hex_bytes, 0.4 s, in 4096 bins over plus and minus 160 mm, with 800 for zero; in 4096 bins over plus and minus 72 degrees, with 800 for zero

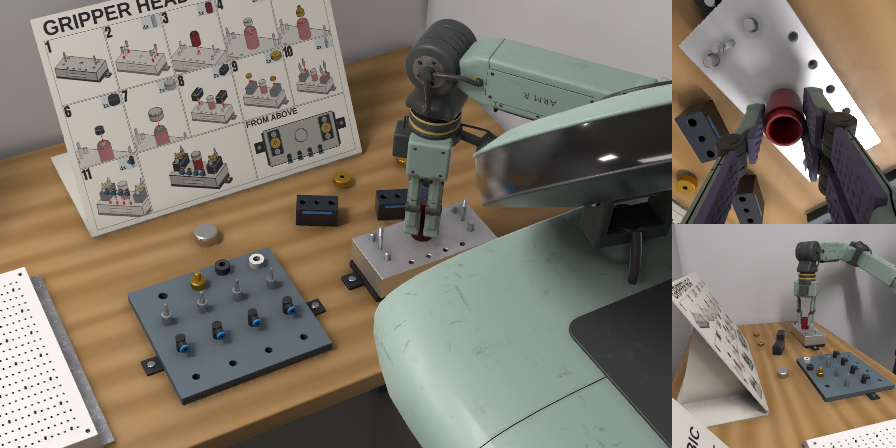R 142 986 1082, 0 100 0, -19 0 -98, 28. Base. Camera 1070, 2 68 73, 100 -3 0

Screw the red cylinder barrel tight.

8008008007FF800806AE7800800800
